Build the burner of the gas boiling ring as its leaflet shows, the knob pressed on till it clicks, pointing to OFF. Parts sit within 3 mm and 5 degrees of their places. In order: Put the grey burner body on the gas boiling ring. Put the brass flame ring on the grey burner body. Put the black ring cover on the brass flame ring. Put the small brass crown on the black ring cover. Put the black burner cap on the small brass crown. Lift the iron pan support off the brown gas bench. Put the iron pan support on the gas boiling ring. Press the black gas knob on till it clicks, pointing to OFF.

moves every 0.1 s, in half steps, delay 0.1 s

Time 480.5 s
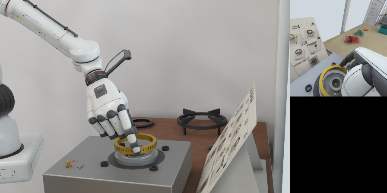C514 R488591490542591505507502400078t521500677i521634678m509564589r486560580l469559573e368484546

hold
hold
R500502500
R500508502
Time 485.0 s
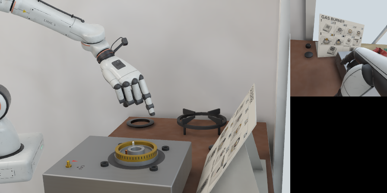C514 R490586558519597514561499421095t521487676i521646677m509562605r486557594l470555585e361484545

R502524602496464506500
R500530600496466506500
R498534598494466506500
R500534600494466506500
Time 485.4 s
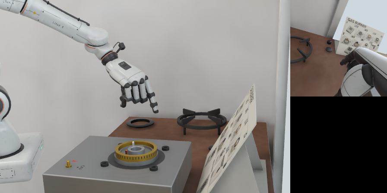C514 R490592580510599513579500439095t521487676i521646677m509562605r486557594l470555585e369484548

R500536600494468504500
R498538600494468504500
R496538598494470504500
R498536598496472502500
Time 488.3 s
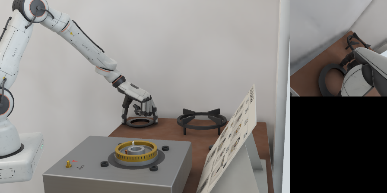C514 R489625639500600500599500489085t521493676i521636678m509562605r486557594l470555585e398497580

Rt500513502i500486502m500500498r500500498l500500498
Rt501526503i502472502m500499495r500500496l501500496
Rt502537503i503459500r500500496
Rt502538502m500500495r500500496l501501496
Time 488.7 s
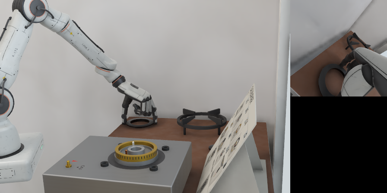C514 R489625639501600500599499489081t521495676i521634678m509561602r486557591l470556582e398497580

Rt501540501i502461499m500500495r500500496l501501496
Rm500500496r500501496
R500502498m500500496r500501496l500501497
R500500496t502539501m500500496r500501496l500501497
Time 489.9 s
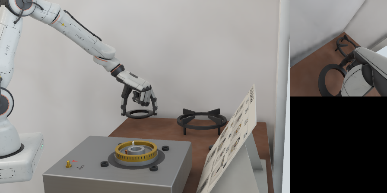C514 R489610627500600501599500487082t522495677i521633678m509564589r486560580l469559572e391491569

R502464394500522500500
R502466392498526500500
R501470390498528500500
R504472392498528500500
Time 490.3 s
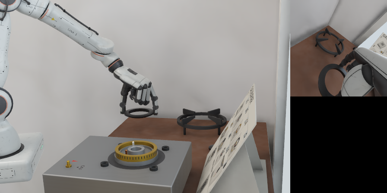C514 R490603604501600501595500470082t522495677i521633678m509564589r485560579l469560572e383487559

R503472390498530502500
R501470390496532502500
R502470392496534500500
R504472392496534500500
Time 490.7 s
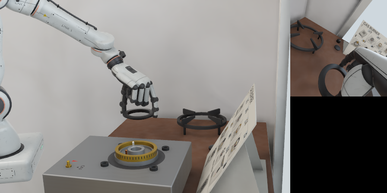C514 R490597580500600501586500449082t522495677i521633678m509564589r485560579l469560572e377485552

R503474390498534500500
R501472390498536500500
R501474390496534500500
R502474392496534500500
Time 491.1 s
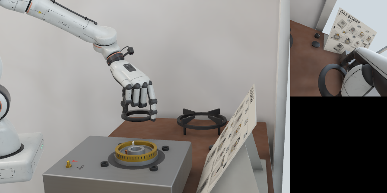C514 R490591556500600502570501428082t522495677i521633678m509564589r485560579l469560572e373485549

R499474390496534500500
R499476390496532500500
R499478388496532500500
R499478390496530500500
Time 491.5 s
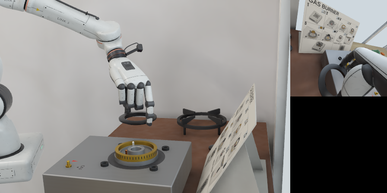C514 R490587535500600501553501415082t522495677i521633678m509564589r485560579l469560572e372485547

R499480390496528500500t500540500r500501500
R497484390496526500500
R497490390496524500500
R498498394496520500500
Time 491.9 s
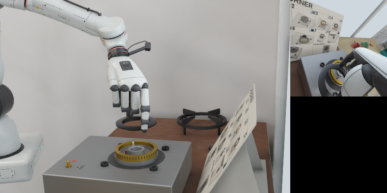C514 R489583508500600501532501405082t521495677i521633678m509564589r486561580l469560572e376485546

R497514412496512500500
R498526436496506498500
R500532462
R499528484
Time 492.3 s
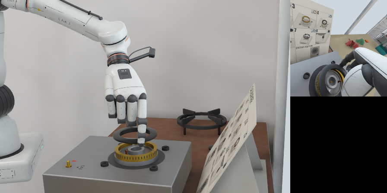C514 R489587491500600501524501403082t521495677i521633678m509564589r486561580l469560572e381486543

R500516496
hold
R500498502500500500500
R498498500
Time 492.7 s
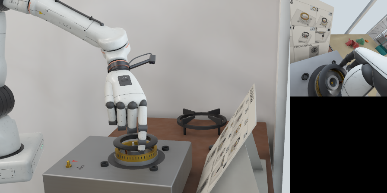C514 R489590490500600500524500403082t521495677i521633678m509564589r486561580l469560572e383486543

hold
hold
R500500500498500500500
R500506498
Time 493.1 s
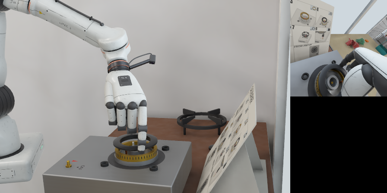C514 R489590490500600500524500403082t521495677i521633678m509564589r486561580l469560572e383486543

R500510498
R500508498
R498508500
R498508500
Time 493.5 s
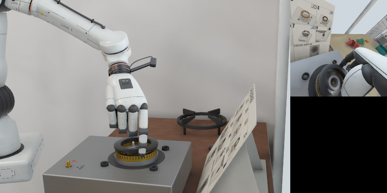C514 R489593489500600499524499403082t521495677i521633678m509564589r486561580l469560572e384486542

R498508500
R498506500
R498504500
hold
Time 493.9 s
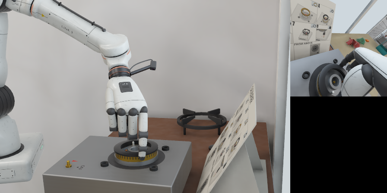C514 R489595489500600499524499403082t521495677i521633678m509564589r486561580l469560572e385487542

hold
Rt501520502i501481501
Rt501500500i500499500
Rt500499500i500501500
Rt500499500i500501500
Rt500499500i500501500
Rt500498500i500502500
Rt500495500i500509500m500498506r500499502l501497503
Rt500495500m500499508r500497509l500498504
Rt500498500m500500508r500499507l501498508
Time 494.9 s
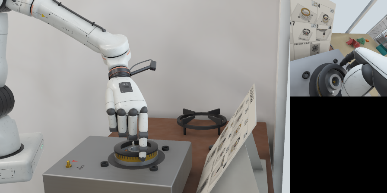C514 R489595489500600499524499403091t521490676i521640678m509563591r486560580l469559573e385487542

Rm500500508r500499504l501500505
R498492500m500499507r500500503l501500503
R498478500m500499505l500500502
R500464500m500500503r500500503l500500502
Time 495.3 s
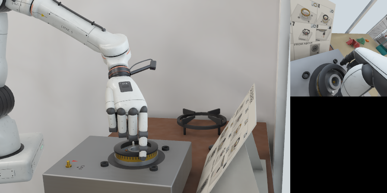C514 R489594489500600499524499403094t521488676i521645677m509562603r486558589l469557580e385487542

R498452500r500500503l500500502
R498448500r500500503l501500502
R498450500r500499502
R498464500r500499502l501499501
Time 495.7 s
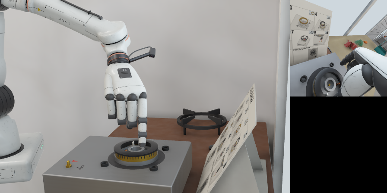C514 R489584489500600499524499403095t521488676i521645677m509562605r486558592l469557583e381486543

R500482500l500499501
hold
hold
hold
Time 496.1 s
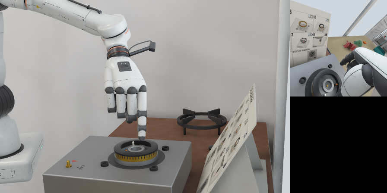C514 R489581489500600499524499403095t521488676i521645677m509562605r486557594l469556584e380486543

B500501499
B503506492
B507517479
B512529464
B517539451
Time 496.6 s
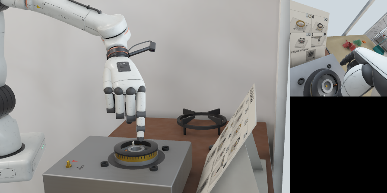C514 R488581488500600499521499402095t521488676i521645677m509562605r486557594l469556584e381486546

B521546441
B524552434
B526555430
B525554430
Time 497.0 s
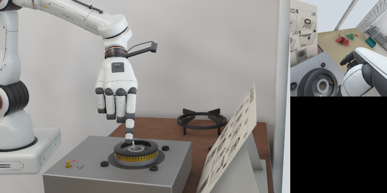C514 R483581486500600499504499400095t521488676i521645677m509562605r486557594l469556584e388486561

B524551433
B522547440
B517539450
B513530461
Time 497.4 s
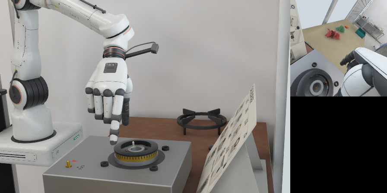C514 R478581484500600499486499401095t521488676i521645677m509562605r486557594l469556584e399486577

B508518476
hold
hold
hold
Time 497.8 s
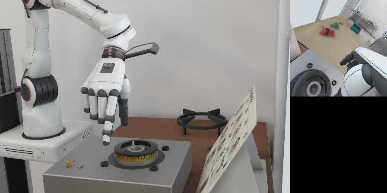C514 R476581484500600499476499403095t521488676i521645677m509562605r486557594l469556584e404486582

hold
R500498504t500501500i500498500
R501498518499502498500t500507501i500491501
R503498536500506496500t500512501i500486501
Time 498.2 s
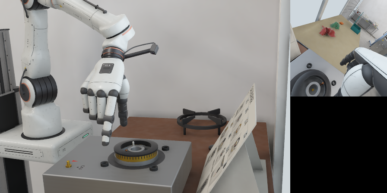C514 R475581483500600499476499403094t521488676i521644677m509562605r486557594l469556584e404486582

R506502557499512494500t500512500i500487500
R509506576497518490500t500509500i500489500
R508514591497524488500t500509499i500489500
R504516600496528486500t500510500i500488500
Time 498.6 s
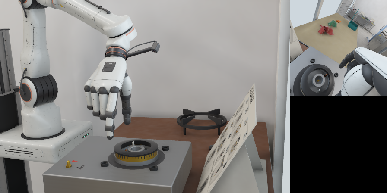C514 R477581493504600498469499405073t521501677i521628678m509562605r486557594l469556584e400485586

R503518601495530484500t500510499i500489498
R500518600495530484500t500511500i500488490
R499518599494530487500t501509498i501491488
R499518599493530485500t500509493i500496491
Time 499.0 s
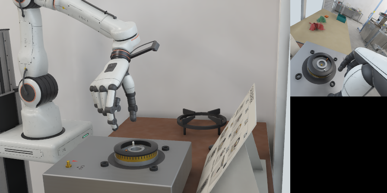C514 R479585517515598488447498415050t521515676i521610674m509562605r486557594l469556584e394484591

R499520599493530485500t501510484i501497492
R496524601493530488500t501507495i500498500r500500499
R491534601494530490500t500509504i502488494m500500496r500500497l501500497
R486546597494528490500t499499502i500500498m500499500r499500500l501500500
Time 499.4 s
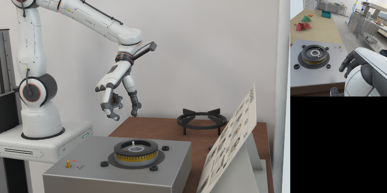C514 R479588535522595477431498428034t523527665i522604663m509562605r486557594l469556584e394484591

R476564576495522491500t499501492i499503501r500500501
R464578550497516495500t500506492i500498501m500500499r500500499l500500499
R459582518t501515494i502486497m500500495r500500496l500500496
R463574497t501515496i502485494r500500496l501501496
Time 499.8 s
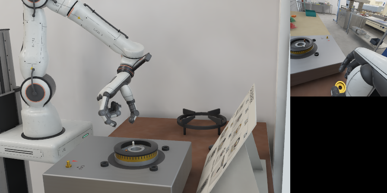C514 R474602554523591464417499444028t522532663i522601663m509561604r486557593l470556584e402485592

R470560493t500492500i499508501m500500503r500500503l500500503
R481542495t501489494i499512497m500500503r500500503l500500502
R489522497t499487499i498512502m500500503r500500503l500500503
Rt499495500m500500502l501500501
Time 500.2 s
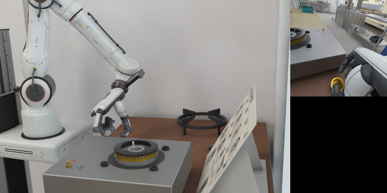C514 R468615553523591465417499444024t523534659i523599659m509561604r486557593l469556583e407485592

Rr500500501
hold
hold
hold
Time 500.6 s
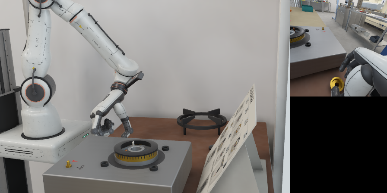C514 R468616553523591466417500444032t522530659i522604661m509561605r486557594l470556584e407485592

R501500497
R500500496
hold
hold
R500500500
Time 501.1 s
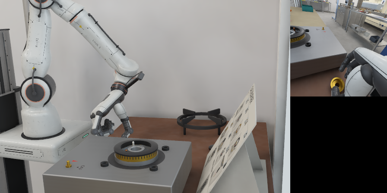C514 R468616553523591466417500444032t522529659i522604661m509561605r486557594l470556584e407485592

hold
R499506498
R497518499
R497530499
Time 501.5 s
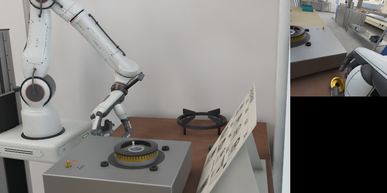C514 R468617553522591466417500444032t522529659i522604661m509561605r486557594l470556584e408486592

R499532498
R499528498
R499522498
R500512500
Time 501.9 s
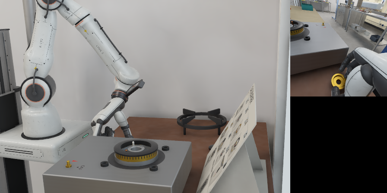C514 R468624553522591466417499444032t522529659i522604661m509561605r486557594l470556584e414487593

R497504499
hold
hold
hold
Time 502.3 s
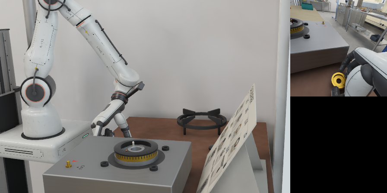C514 R468625553523591466417500444032t522529659i522604661m509561605r486557594l470556584e416487593

Rt501506495i501495495
Rt502511495i502489495
Rt502510497i502489497
Rt499496502i500498499
R500500500t499503500i501492496m500500498r500501498l500500499
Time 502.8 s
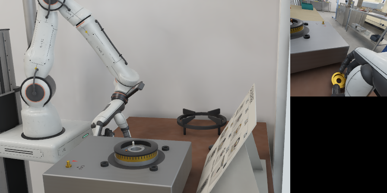C514 R468625553522591466417500444024t524534656i523598658m509561605r486557594l470556584e416487593

Rt500512498i502487494m500499495r500500496l500500496
Rt501519495i503483493r500500496l501500496
Rm500500495r500500496l501501496
R499494498t502520492m500500495r500500496l501501496
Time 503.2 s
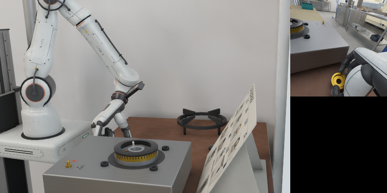C514 R468625553523591466417500444025t523532658i524597656m509561601r486557590l470556581e416487593

R499484498m500500496r500501496
R500468500m500500496r500501496l500501497
R500452500m500500496r500501496l500501497
R499436498500502500500m500500496r499501496l500501497
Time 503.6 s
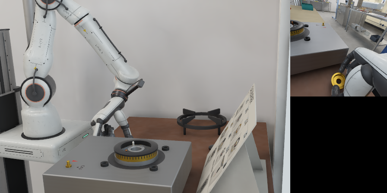C514 R468623553522591466417500444025t523532658i524597656m509561596r486557586l470557577e412486593

R498422497500504500500m500501497r499501497l500501497
R503412489500508500500
R508402479497510499500t502520492m500502498r500502498l500501499
R512406462498512501500
